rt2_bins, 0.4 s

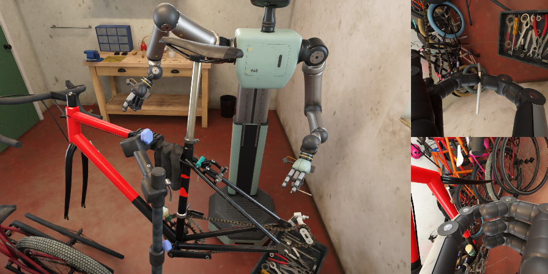R 273 -681 1191, 53 -57 -63, -73 8 -68, 0, tips 0 0 145, 23 11 108, 0 11 108, -23 11 108. L 502 134 912, 57 -33 -75, -52 56 -64, 0, tips 0 10 128, 23 -86 142, 0 -7 130, -23 -78 145. Camera 1336 -249 1744, -83 -3 -55, -4 100 1

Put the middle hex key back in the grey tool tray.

0 128 128 128 128 128 128 255 128 128 128 128 128 128 128 128 128 128 128 128 115 130 122 123 164 127 255 128 128 128 128 128 128 128 128 128 128 128 128
